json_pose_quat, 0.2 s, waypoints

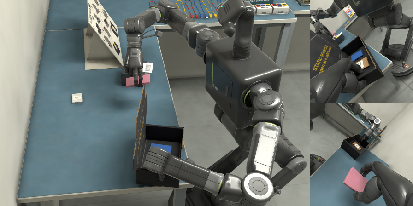R 338 -254 154, 0 1 -100, 37 93 1, 51, tips 15 14 124, 24 80 125, 6 81 126, -10 43 56, -22 42 51. L 417 194 56, 0 0 -100, 42 91 0, 3, tips 15 -37 124, 25 -54 125, 7 -56 125, -10 -42 56, -22 -41 51. Base. Camera 810 1044 1175, -30 -71 -64, -92 38 1
{"right": {"position": [0.338, -0.254, 0.154], "rotation": [0.000, -0.188, -0.982, -0.003], "gripper": 0.051, "thumb": [0.015, 0.014, 0.124], "index": [0.024, 0.080, 0.125], "middle": [0.006, 0.081, 0.126], "ring": [-0.010, 0.043, 0.056], "little": [-0.022, 0.042, 0.051]}, "left": {"position": [0.417, 0.194, 0.056], "rotation": [0.002, -0.214, -0.977, -0.001], "gripper": 0.003, "thumb": [0.015, -0.037, 0.124], "index": [0.025, -0.054, 0.125], "middle": [0.007, -0.056, 0.125], "ring": [-0.010, -0.042, 0.056], "little": [-0.022, -0.041, 0.051]}, "base": [0.000, 0.000, 0.000]}

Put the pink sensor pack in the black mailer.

{"right": {"position": [0.341, -0.278, 0.154], "rotation": [0.001, -0.189, -0.982, -0.001], "gripper": 0.037, "thumb": [0.015, 0.029, 0.122], "index": [0.024, 0.073, 0.124], "middle": [0.006, 0.075, 0.124], "little": [-0.021, 0.042, 0.051]}, "left": {"position": [0.417, 0.181, 0.056], "rotation": [0.003, -0.195, -0.981, -0.001], "gripper": 0.000, "thumb": [0.020, -0.072, 0.105], "index": [0.019, -0.035, 0.116], "middle": [0.005, -0.038, 0.115], "ring": [-0.011, -0.042, 0.056], "little": [-0.021, -0.041, 0.051]}}
